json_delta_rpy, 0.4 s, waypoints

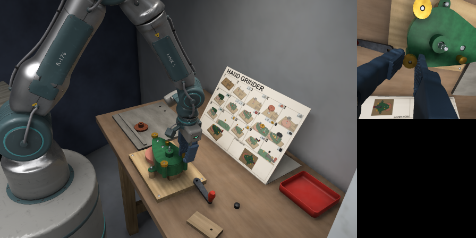R 432 -192 112, 6 12 -99, 44 89 13, 23. Base. Camera -213 -674 759, 66 52 -54, 62 -78 1

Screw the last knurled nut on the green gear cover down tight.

{"arm": {"position": {"x": 5.1, "y": -8.4, "z": -0.2}, "rotation": {"roll": 1.0, "pitch": -0.5, "yaw": -54.8}, "grip": 0.11}, "base": {"forward": 0.1, "left": -0.2, "turn_left": 0.0}}
